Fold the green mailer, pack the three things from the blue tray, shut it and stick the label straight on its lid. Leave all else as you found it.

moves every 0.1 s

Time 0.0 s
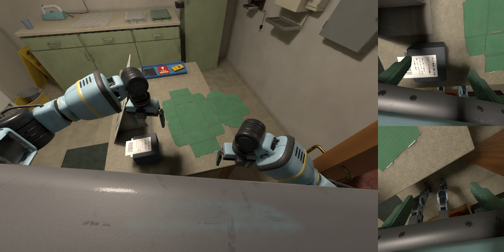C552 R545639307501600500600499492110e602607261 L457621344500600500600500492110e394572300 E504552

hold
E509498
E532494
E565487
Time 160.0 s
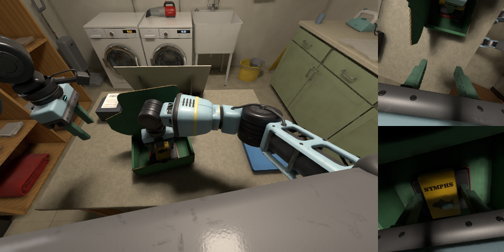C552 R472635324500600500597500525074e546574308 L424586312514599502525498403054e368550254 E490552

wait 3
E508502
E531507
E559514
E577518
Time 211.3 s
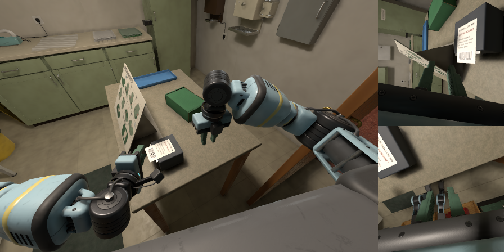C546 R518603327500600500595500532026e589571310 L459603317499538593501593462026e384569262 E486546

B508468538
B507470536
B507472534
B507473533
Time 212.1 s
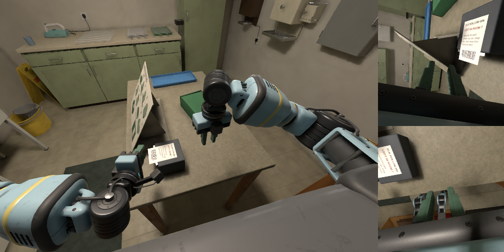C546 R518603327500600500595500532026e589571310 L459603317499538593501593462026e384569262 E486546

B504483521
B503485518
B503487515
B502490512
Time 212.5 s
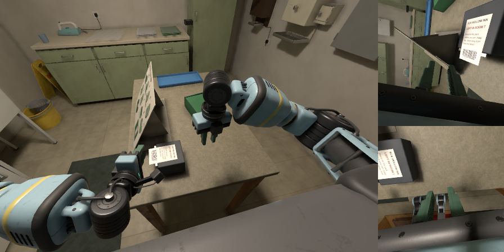C546 R518603327500600500595500532026e589571310 L459603317499538593501593462026e384569262 E486546

B502492509
B501495507
B501497504
hold
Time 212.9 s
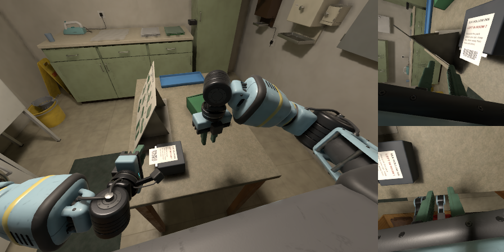C546 R518603327500600500595500532026e589571310 L459603317499538593501593462026e384569262 E486546

hold
L501516497507500500500
L501533493515499501500
L502540490518499501500e512538491
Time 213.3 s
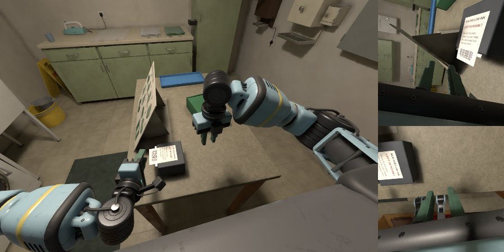C546 R518603327500600500595500532026e589571310 L460610316498528596500596472026e386576260 E486546

L502537490517500501500e514533492
L503534492513500500500e513528493
L502530496509500500500e512522495
L500517505505500500500
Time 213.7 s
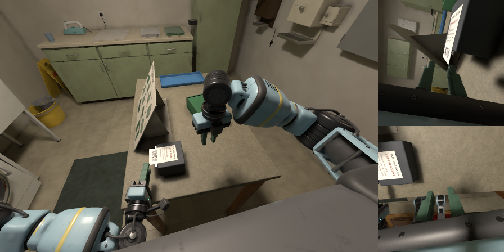C546 R518602327500600500595500532026e589571310 L461624312498508600500600492026e391589258 E486546

L499508514
L499502518
L499502517
L500501511
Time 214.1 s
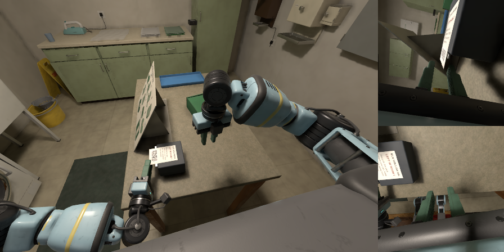C546 R518602327500600500595500532026e589571310 L460627319498507600500600493026e393589259 E486546

L500500504
hold
L500500500500500500474
L500500500
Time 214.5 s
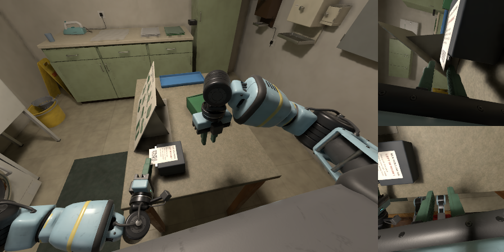C546 R518602327500600500595500532026e589571310 L461627320498507600500600493018e393589259 E486546

hold
hold
hold
hold
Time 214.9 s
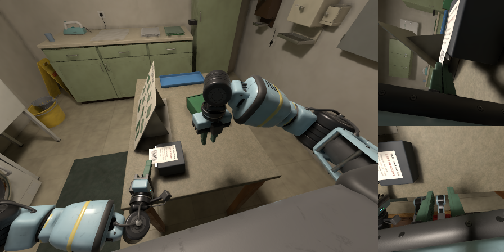C546 R518602327500600500595500532026e589571310 L461627320498507600500600493000e393589259 E486546

hold
L500496500
L500492499
L500488499e498493503
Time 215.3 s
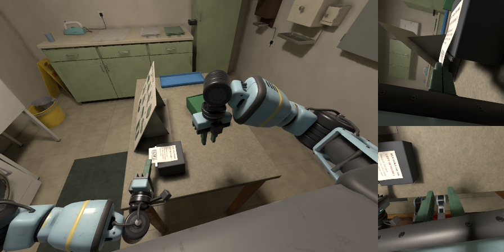C546 R518602327500600500595500532026e589571310 L461626320498507600500600493000e392588259 E486546

L500486499500500501500e497491504
L500481500500500502500e496489504
L500477500499500502500e495488504
L500472501499500503500
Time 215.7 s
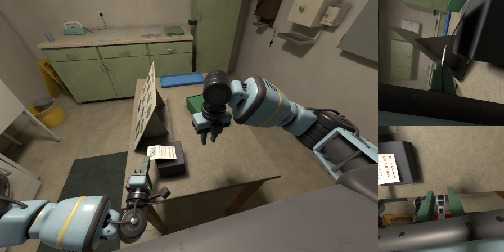C546 R518603327500600500595500532026e589571310 L460617320498507600498600493000e390583261 E486546

L500475500499500503500
L500484500
hold
L500499500
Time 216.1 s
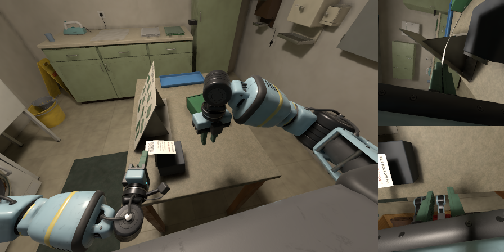C546 R518603327500600500595500532026e589571310 L460610320498508600495600492000e389580261 E486546

hold
R501500502 L503499501
R505499515e505488502 L519498505
R510498528e509476504 L537496509e533508521
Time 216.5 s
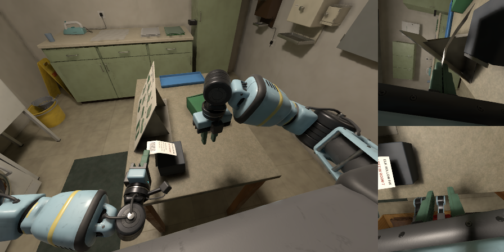C546 R519602329500600500595500532026e590569310 L464610321498508600495600492000e392581263 E486546

R513498535e508476503 L546494512e542509524
R513498535e503485502 L545495514500499501500e542508521
R512497535 L540496519500498501500e541506518
R512497535 L535497525500498500500e539503515
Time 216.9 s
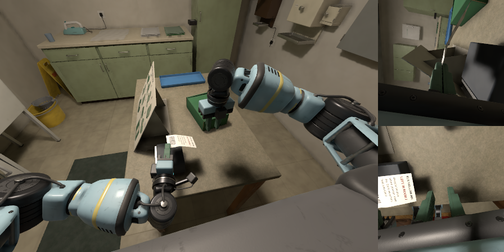C546 R524601344500600499595500532026e592561311 L482608327496508600495600492000e410584273 E486546

R512498535 L530498531500497501500e537501513
R512498535 L527499535500496501500e537500512
R511498535 L526499537499495501500e538499511
R511497535 L526498538499495501500e540497509
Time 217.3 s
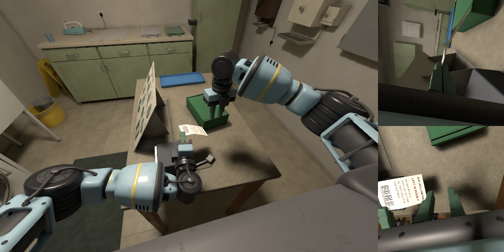C546 R530600360500600499595501532026e589559313 L495607342490508599494599491000e427584278 E486546

R512498534 L526499537500496501500e541496506
R511498532501499500500 L524499535500496501500e541496504
R507499520 L515500521
L505500507
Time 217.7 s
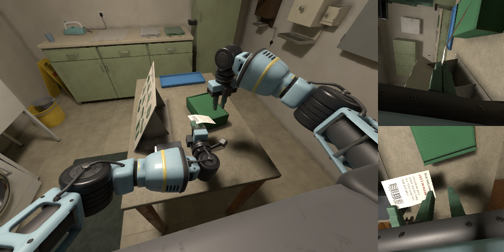C546 R534600372500600499594501533026e583556315 L505607355483508598493599490000e442583279 E486546

hold
L499500500500500500500
hold
hold
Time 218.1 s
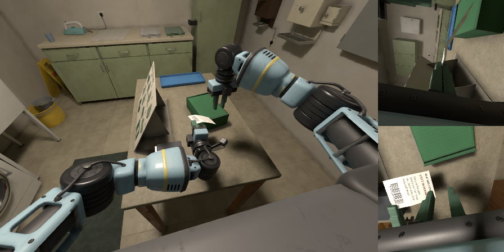C546 R534599372500600500594500533026e584556315 L505607356483508598493599490000e442583280 E486546

hold
R500500500 B503496501
B509490503
B516484505
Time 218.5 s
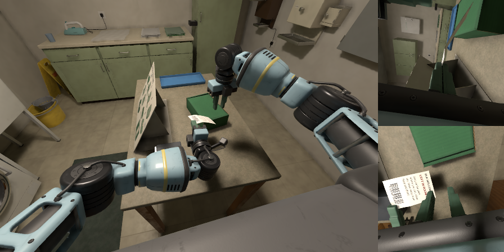C546 R534599373500600500594500533026e584556316 L505607356484508598493599491000e443583281 E486546

B523478507
B527473508
L500500501 B531468509
B533466510
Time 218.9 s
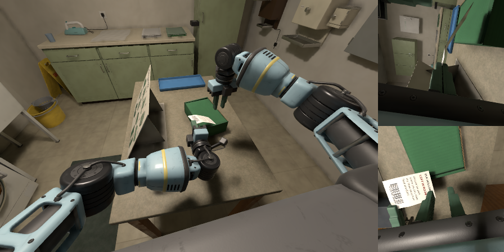C546 R534599372500600500594500533026e584556315 L505607356484508598493599490000e443583280 E486546

B533466511
B532467510
B530469509
B527473508
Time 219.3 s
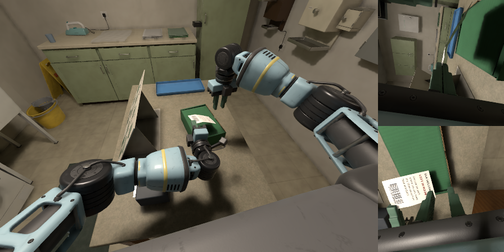C546 R534599372500600500594500533026e584556315 L505607356484508598493599490000e442583279 E486546

B523477507
B517483506
B511489504
hold
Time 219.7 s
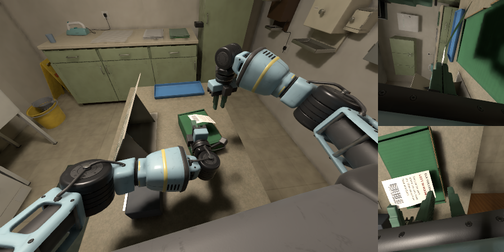C546 R534600372500600500594500533026e583556314 L504607355483509598493599490000e442583279 E486546

hold
hold
R491509495 L505509498500501501500 B501499500
R482521491500501500500 L511519499
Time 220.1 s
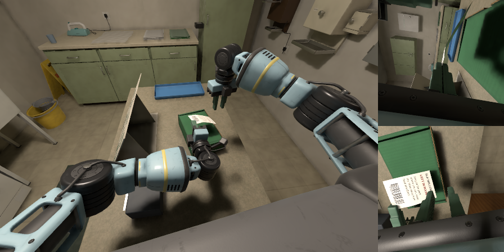C546 R533601372500600500594500533026e584557315 L505608356484508598492599491000e443584280 E486546

R478527489 L507523499499501503500
R479523489 L497521498498500504500
R480522488 L492520497498500505500
R483523490500501500500 L494520497498500506500
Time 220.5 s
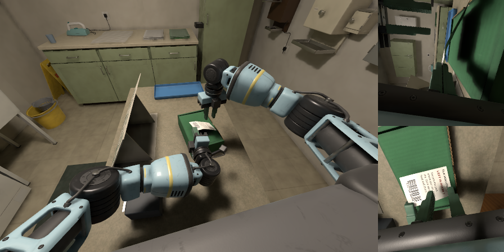C546 R525610367500600500595500532026e580563315 L506617355484509598488599489000e445588277 E486546

R490523495 L496517499498500505500
R495522498 L498512500499500503500
R498522499 L499507500
R499521500
